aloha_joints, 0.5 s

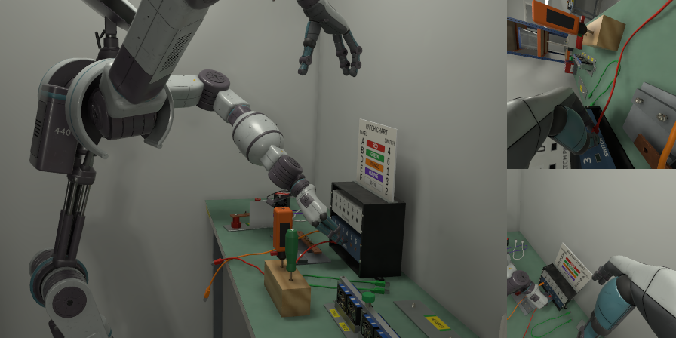R joints 19 122 22 123 108 -66 43, 500 -334 1456, 0 0 -100, 100 0 0, 119, tips 21 -14 152, 30 130 154, 6 130 155. L joints 106 15 -122 100 21 -12 16, 653 -219 963, 65 -27 -71, 40 92 2, 0, tips 24 -45 153, 24 -73 156, 9 -56 78. Torso joints 544. Base. Camera -346 -1419 1470, 50 85 -19, 86 -51 2
[1.857, 0.270, -2.136, 1.746, 0.361, -0.216, 0.279, 0.00, 0.024, -0.045, 0.153, 0.024, -0.073, 0.156, 0.009, -0.056, 0.078, 0.334, 2.131, 0.383, 2.145, 1.883, -1.148, 0.758, 1.00, 0.021, -0.014, 0.152, 0.030, 0.130, 0.154, 0.006, 0.130, 0.155, 0.544, 0.000, 0.000, 0.000]

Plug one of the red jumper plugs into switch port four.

[1.860, 0.265, -2.141, 1.735, 0.367, -0.202, 0.279, 0.00, 0.024, -0.072, 0.143, 0.029, -0.046, 0.145, 0.009, -0.056, 0.078, 0.329, 2.131, 0.382, 2.142, 1.882, -1.145, 0.755, 1.00, 0.021, -0.014, 0.152, 0.030, 0.130, 0.154, 0.006, 0.130, 0.155, 0.544, 0.000, 0.000, 0.000]
